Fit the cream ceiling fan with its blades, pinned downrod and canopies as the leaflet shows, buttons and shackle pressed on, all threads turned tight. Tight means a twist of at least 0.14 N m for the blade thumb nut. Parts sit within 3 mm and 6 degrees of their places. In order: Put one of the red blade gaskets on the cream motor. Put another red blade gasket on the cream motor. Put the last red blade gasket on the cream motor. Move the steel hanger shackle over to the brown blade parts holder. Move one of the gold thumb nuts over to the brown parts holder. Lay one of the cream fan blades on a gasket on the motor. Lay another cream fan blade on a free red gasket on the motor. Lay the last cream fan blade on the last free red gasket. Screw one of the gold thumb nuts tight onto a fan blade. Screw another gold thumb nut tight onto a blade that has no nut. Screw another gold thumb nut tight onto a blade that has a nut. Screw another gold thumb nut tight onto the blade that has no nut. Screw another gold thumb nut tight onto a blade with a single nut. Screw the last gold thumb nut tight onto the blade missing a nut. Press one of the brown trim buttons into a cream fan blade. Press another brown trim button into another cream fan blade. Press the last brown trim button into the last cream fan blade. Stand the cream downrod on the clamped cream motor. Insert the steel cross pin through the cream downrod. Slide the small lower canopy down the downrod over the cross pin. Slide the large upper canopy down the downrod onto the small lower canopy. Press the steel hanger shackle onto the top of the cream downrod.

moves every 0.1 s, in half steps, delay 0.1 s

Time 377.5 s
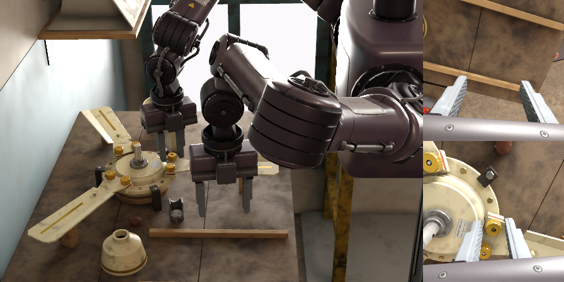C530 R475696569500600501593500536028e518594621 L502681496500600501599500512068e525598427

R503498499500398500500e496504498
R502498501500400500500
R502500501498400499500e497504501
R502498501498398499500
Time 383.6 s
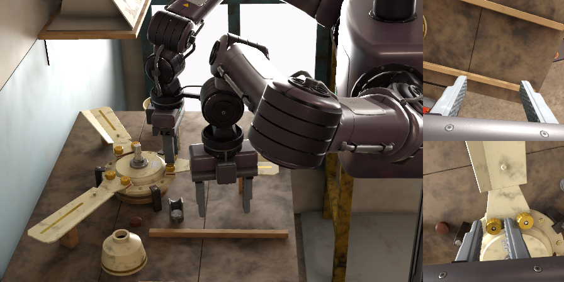C530 R475696569500600500484500401027e515607628 L502681496500600501599500512068e525598427

R502498501500448500500e499488493
R503500499500426500500
R504500502500408500500e501480489
R502498501500400500500
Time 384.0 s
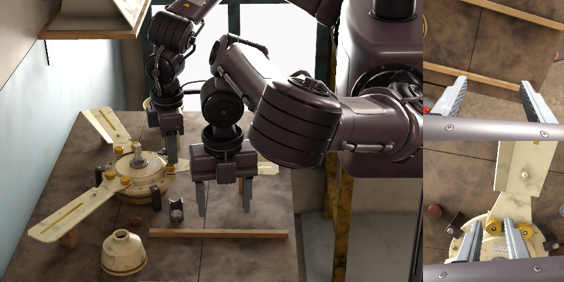C530 R475697569500600500519500402027e515605627 L502681496500600501599500512068e525598427

R502498501500400500500
R503500499500400500500e501482489
R502500501500398500500
R502498501499398502500
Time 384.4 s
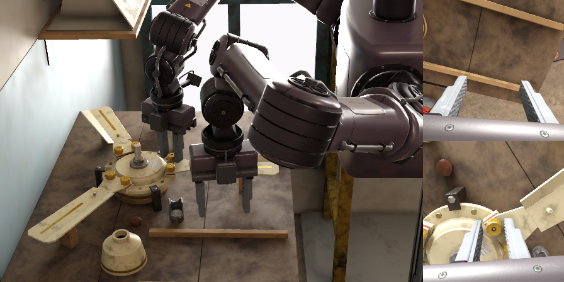C530 R475697569501600500582499443027e516601625 L502681496500600500599500512068e525598427

R503498499499400502500e504478488
R504498502500400500500
R502498501500398500500
R502500501500398500500e504478484
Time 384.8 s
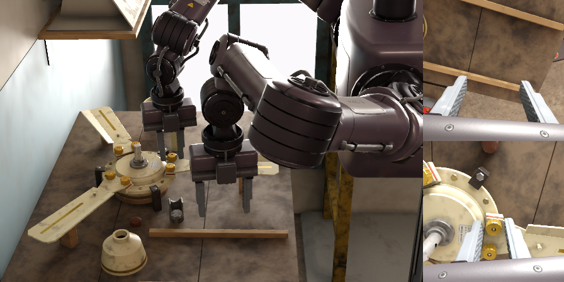C530 R475696569500600500598500517027e517596623 L502681496500600500599500512068e525598427

R502498501500400500500e500490491
R502498501500400500500
R502500501500398500500e497506501
R502498501499398502500
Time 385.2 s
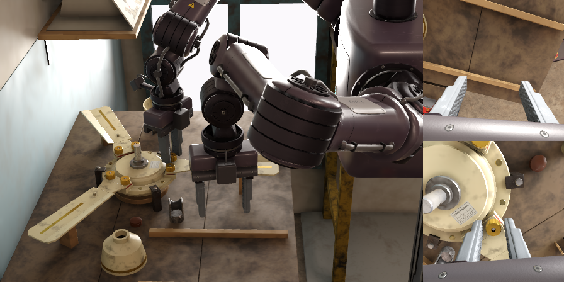C530 R475697569500600500550499587027e518593621 L502681496500600501599500512068e525598427

R502498501500400500500e498506504
R502498501500400500500
R502500501500398500500e498500499
R502498501499398502500
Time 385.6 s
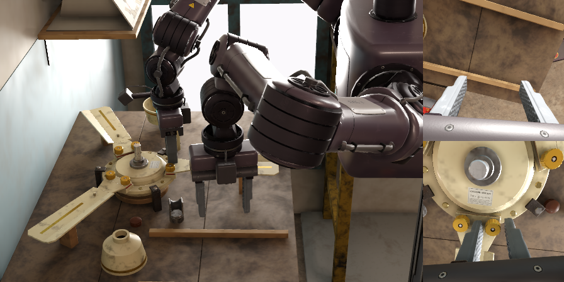C530 R475697569500600500484500599027e518594621 L502681496500600501599500512068e525598427

R504498500500398500500e497506501
R503498499500398500500
R502500501500400500500e498500495
R502498501500400500500e498504499
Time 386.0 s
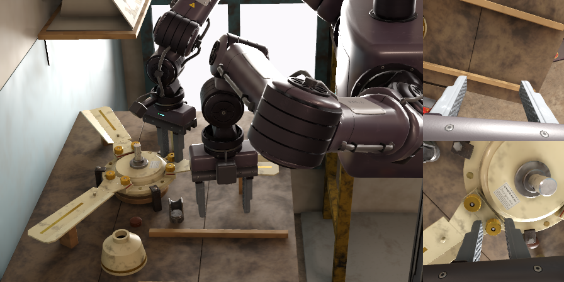C530 R475696569500600500414500550027e518593621 L502681496500600501599500512068e525598427

R502500501500398500500
R502500501500398500500e496504500
R504498502500402500482
R504500502500420500500
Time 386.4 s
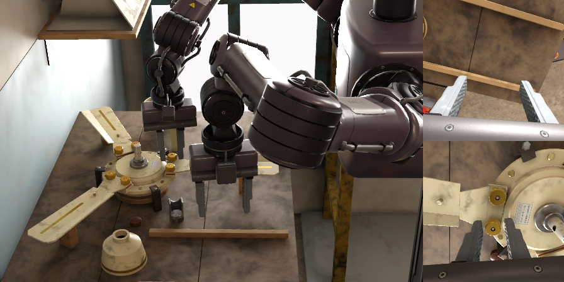C530 R475697569500600500403500475027e518593621 L502680496500600501599500512068e525598427

R502498501500440500500
R502498501500466500500
hold
hold
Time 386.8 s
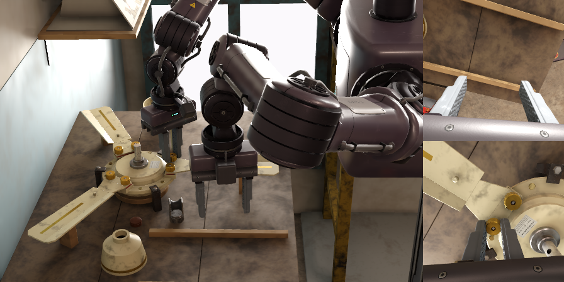C530 R475697569500600500419500441017e519591620 L502681496500600501599500512068e525598427

hold
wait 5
R504496502500524500500
R504496502500550500500
R504496502500574500500
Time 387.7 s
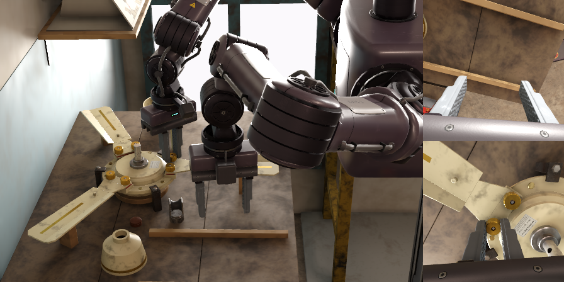C530 R475697569500600500415500448017e518592621 L502681496500600501599500512068e525598427

R504496502500592500500
R502496501500600500500
R502496501500602500500
R502496501500600500500e496518507
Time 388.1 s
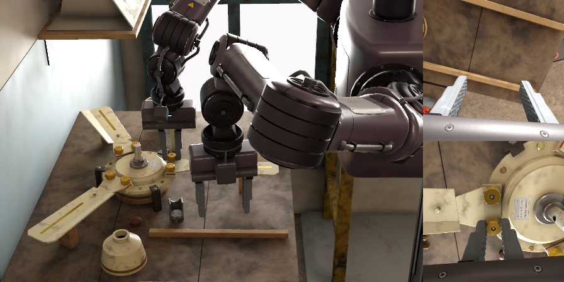C530 R475697569500600500400500501017e517597624 L502681496500600501599500512068e525598427

R502496501500602500500
R501496503500602500500
R501496503500602500500
R501496503500602500500e495516504
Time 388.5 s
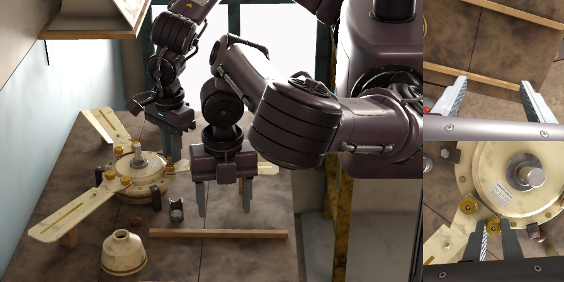C530 R475697569500600500437500578017e516601626 L502681496500600501599500512068e525598427

R501496503500600500500e497506501
R501496503500600500500e499498497
R501496503500602500500
R501496503502602501500e497498496
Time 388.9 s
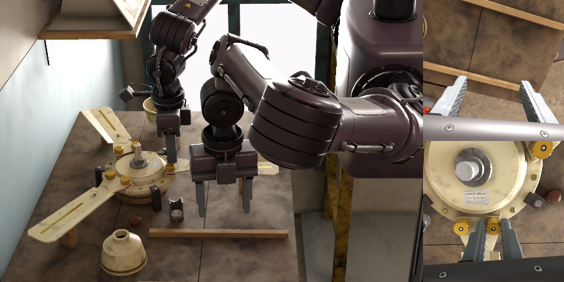C530 R475697569500600500499500600017e516603627 L502681496500600501599500512068e525598427

R500496504502602501500e498494495
R500496504502600501500
R500496504502600501500e498496495
R502496505502602501500e499490493
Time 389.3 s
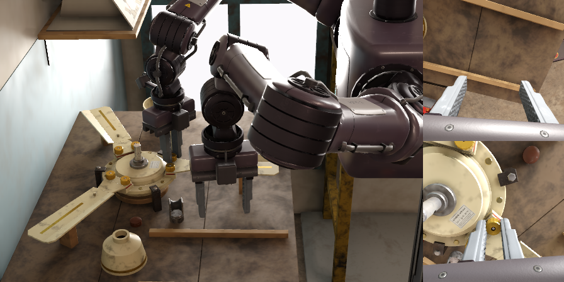C530 R475697569500600500577500564017e516605627 L503681496500600501599500512068e525598427

R502496505500602500500e499492493
R502496505500602500500e499494493
R502496505503600499500
R502496505503600499500e497498494
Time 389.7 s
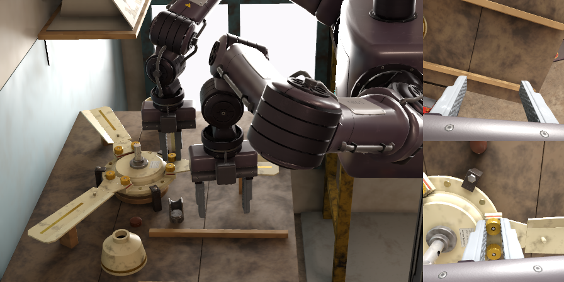C530 R475697569500600499600500491017e516603627 L502681496500600501599500512068e525598427

R502496505500602500500e498496495
R503496504500602500500e498502499
R503496504500602500500e498498495
R503496504500600500500
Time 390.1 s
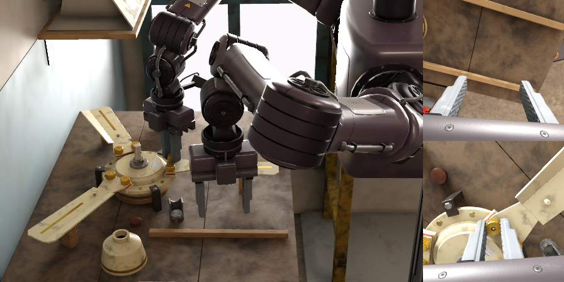C530 R475697569500600500565500424017e516604627 L502681496500600501599500512068e525598427

R504496505500598500510e497510501
R504496505500582500500
R503496504500560500500
R503496504500534500500
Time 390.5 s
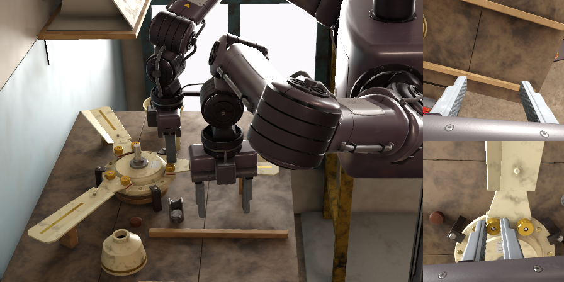C530 R475697569500600500499500400017e516605627 L502681496500600501599500512068e525598427

hold
hold
hold
R503500499
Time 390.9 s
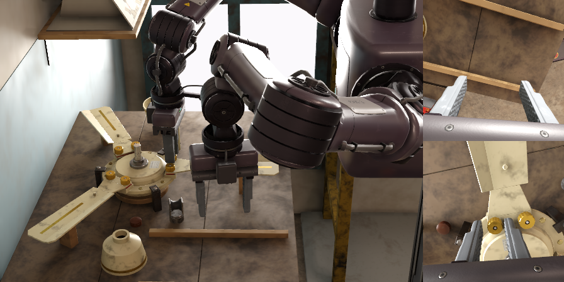C530 R475696570500600500484500401027e516606628 L503681496500600501599500512068e525598427

hold
hold
hold
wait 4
R503498499500476500500
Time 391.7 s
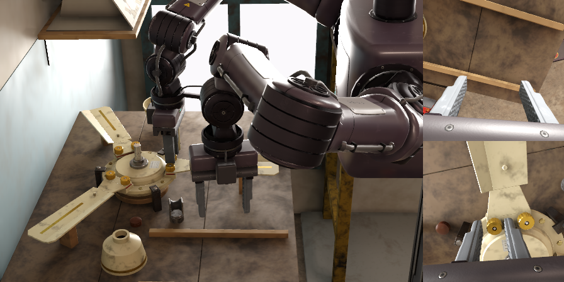C530 R475697569500600500484500401027e516606628 L502681496500600501599500512068e525598427

R503498499500450500500
R502500501500426500500e499484488
R502500501500408500500
R502498501500400500500
